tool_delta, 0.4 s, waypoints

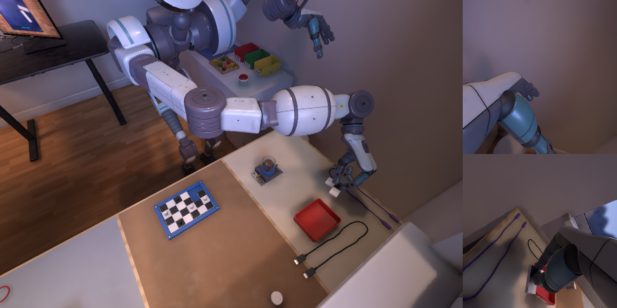R 344 633 372, -37 89 -26, 48 -5 -87, 0, tips 21 43 153, 25 71 155, 9 54 85. L 345 399 844, 58 75 -33, -50 0 -87, 119, tips 21 14 152, 30 -130 154, 6 -130 154. Base. Camera 720, -3 78 62, 100 3 0

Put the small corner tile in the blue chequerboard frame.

R447477492485502467500t501506499i500495499m500500499 L500500500500500500500 B500500500
